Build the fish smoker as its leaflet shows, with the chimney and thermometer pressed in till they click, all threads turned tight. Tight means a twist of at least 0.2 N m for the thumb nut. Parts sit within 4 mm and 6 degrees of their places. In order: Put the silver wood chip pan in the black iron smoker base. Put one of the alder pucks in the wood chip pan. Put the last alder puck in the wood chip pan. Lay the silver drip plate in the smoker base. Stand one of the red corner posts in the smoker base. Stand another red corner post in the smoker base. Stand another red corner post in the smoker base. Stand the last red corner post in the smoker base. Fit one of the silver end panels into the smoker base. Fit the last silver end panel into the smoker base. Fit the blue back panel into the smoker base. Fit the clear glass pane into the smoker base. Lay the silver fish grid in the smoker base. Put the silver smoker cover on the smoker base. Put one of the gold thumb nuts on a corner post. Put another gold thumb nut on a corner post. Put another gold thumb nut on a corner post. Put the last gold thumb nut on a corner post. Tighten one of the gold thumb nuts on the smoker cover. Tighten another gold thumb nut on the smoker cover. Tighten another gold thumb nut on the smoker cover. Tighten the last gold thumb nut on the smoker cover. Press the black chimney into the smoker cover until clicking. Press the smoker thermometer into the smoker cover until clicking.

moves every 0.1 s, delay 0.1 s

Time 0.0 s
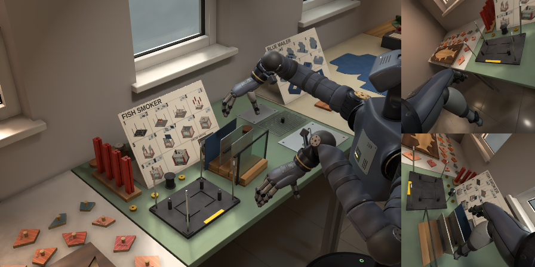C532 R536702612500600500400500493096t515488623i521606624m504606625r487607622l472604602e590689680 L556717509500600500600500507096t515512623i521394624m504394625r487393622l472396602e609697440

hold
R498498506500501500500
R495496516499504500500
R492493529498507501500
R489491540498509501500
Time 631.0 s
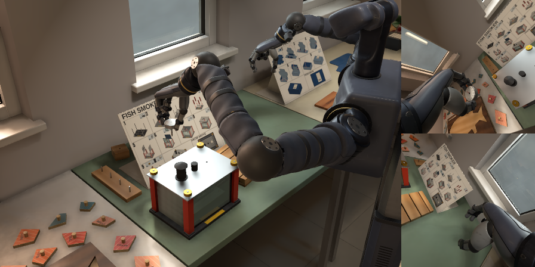C532 R562682663500600500402500520056t514511624i524582626m506582625r490540566l478539559e663653671 L480658517482597484572502431032t515477624i524428626m506431626r490457555l478458551e529632438

R500501502 B472498540
L498500502 B480499528
B489499515
R499501503 L497501504
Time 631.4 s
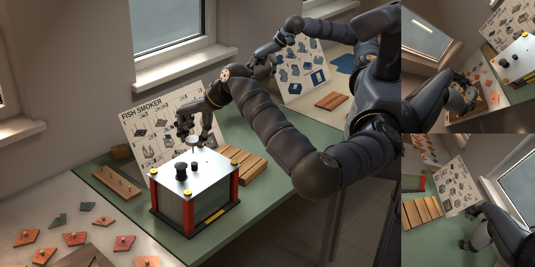C532 R559682651499600500400499510056t514511624i524582626m506582625r490540566l478539559e658653670 L494658497484597482579502439032t515477624i524428626m506431626r490457555l478458551e554632423

hold
hold
hold
L502499498
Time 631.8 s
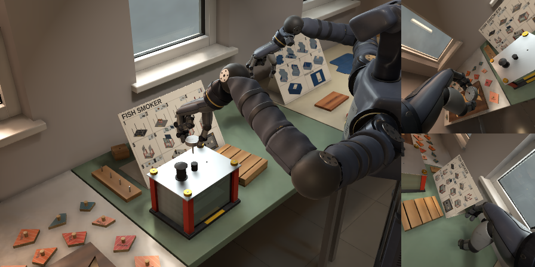C532 R558682652500600500400500509056t514511624i524582626m506582625r490540566l478539559e659653670 L493658498484597481579501439032t515477624i524428626m506431626r490457555l478458551e555631422

hold
hold
hold
hold
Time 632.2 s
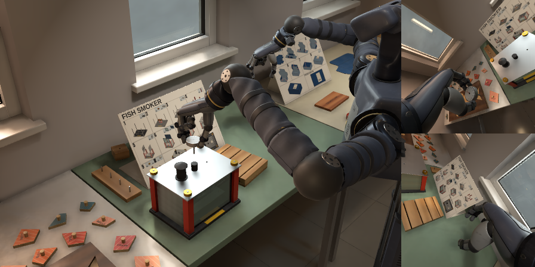C532 R559682651500600500400500509056t514511624i524582626m506582625r490540566l478539559e658653670 L494658497484597481580501440032t515477624i524428626m506431626r490457555l478458551e555631422

Lt502486497
L502500502500498500500
L506502512500494499500
L510504523499488498500
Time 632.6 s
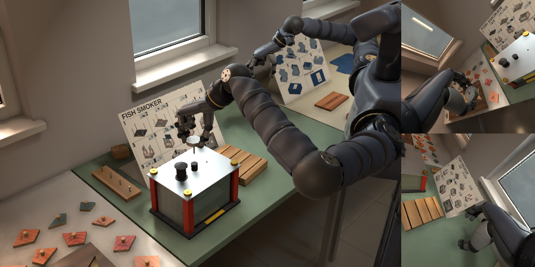C532 R559682651500600500400500509056t514511624i524582626m506582625r490540566l478539559e658653670 L494658498485597481581501442032t515477624i524428626m506431626r490457555l478458551e555631422

L513506534499483497500
L515508541499479497500t501485497i499508498
L515512545499476497500e476475550
L513516546500474498500t501483496i499509498m500509497e477478557
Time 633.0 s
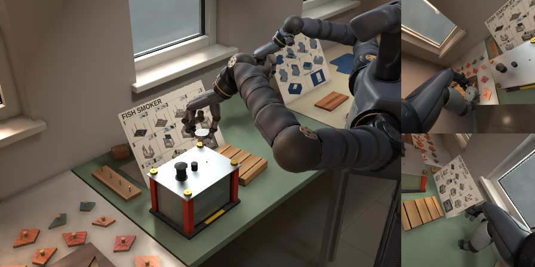C532 R559682651500600500400500509056t514511624i524582626m506582625r490540566l478539559e658653670 L500661513495597477594497465032t515477624i524428625m506431626r490457555l478458551e547624435

L509522547501473498500t502481495i499510498e477486563
L505530548501471499500t502479494m500510496e477495568
L501537548501470500500e480504571
L498541547500470501500t501480495e484513572
